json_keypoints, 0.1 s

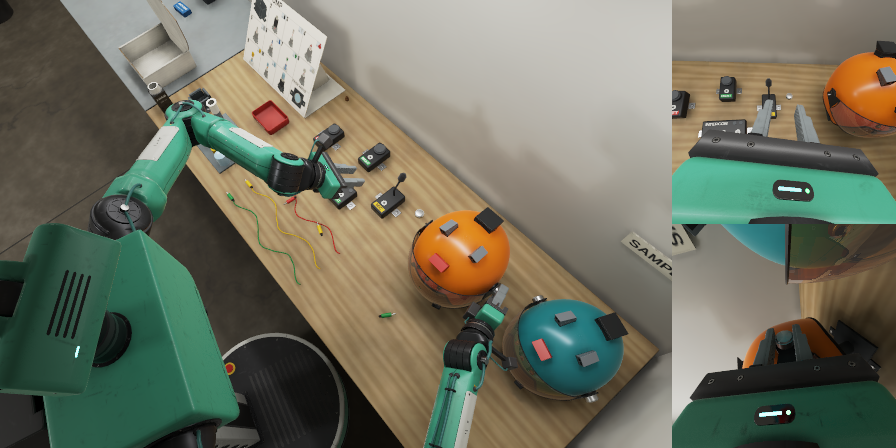R 752 -144 158, 82 44 -35, -36 -8 -93, 25. L 575 248 300, 76 0 -65, 0 -100 0, 33. Base. Camera 367 -309 1205, 11 45 -89, 89 -44 -12
{"right": {"points": [653.5, -197.0, 200.8, 760.4, -142.0, 179.4, 744.3, -145.6, 137.4]}, "left": {"points": [483.9, 247.6, 377.8, 575.3, 221.1, 300.0, 575.3, 273.9, 299.9]}, "base": [0.0, 0.0, 0.000]}

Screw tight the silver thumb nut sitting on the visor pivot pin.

{"right": {"points": [672.9, -194.0, 229.6, 767.2, -143.8, 171.3, 742.2, -149.3, 140.0]}, "left": {"points": [484.2, 248.6, 377.5, 575.5, 222.0, 299.8, 575.5, 274.8, 299.6]}, "base": [-0.1, 0.1, 0.000]}
